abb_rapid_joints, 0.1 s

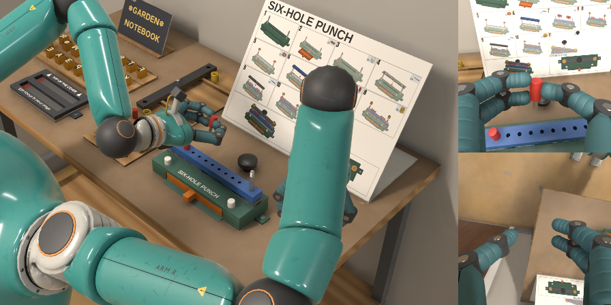R joints 152 112 -93 111 -66 112 109, 382 -413 212, 0 0 -100, -25 97 0, 40, tips 0 -29 146, 12 28 146, -12 28 146. L joints 145 28 -98 123 -137 102 31, 504 -74 161, 95 -5 -31, -9 -99 -9, 9, tips 0 15 129, 12 -11 130, -12 -11 130. Torso joints 348. Base. Camera -193 -803 909, 55 54 -64, 71 -71 1
T_ROB_R: MoveAbsJ [152.5,112.1,-92.7,111.2,-66.1,112.3,109.1], vmax, fine, tool0;
T_ROB_R: g_MoveTo 40.1;
T_ROB_R: Set_thumb [0.0,-29.0,145.6];
T_ROB_R: Set_index [11.5,28.2,146.5];
T_ROB_R: Set_middle [-11.5,28.2,146.5];
T_ROB_L: MoveAbsJ [145.4,27.7,-97.6,122.9,-137.3,102.0,31.0], vmax, fine, tool0;
T_ROB_L: g_MoveTo 8.6;
T_ROB_L: Set_thumb [0.0,14.5,129.0];
T_ROB_L: Set_index [11.5,-11.3,130.1];
T_ROB_L: Set_middle [-11.5,-11.0,130.0];
Set_torso [348.0];
Set_base [0.0,0.0,0.0];

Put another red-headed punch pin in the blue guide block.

T_ROB_R: MoveAbsJ [152.6,112.1,-92.6,111.2,-66.1,112.4,109.1], vmax, fine, tool0;
T_ROB_R: g_MoveTo 40.3;
T_ROB_R: Set_thumb [0.0,-29.3,145.7];
T_ROB_R: Set_index [11.5,28.4,146.8];
T_ROB_R: Set_middle [-11.5,28.4,146.7];
T_ROB_L: MoveAbsJ [150.1,18.2,-104.3,118.1,-138.3,106.1,41.7], vmax, fine, tool0;
T_ROB_L: g_MoveTo 0.0;
T_ROB_L: Set_thumb [0.0,9.6,125.6];
T_ROB_L: Set_index [11.5,-6.6,128.0];
T_ROB_L: Set_middle [-11.5,-6.3,127.9];
Set_base [0.0,-0.1,0.0];
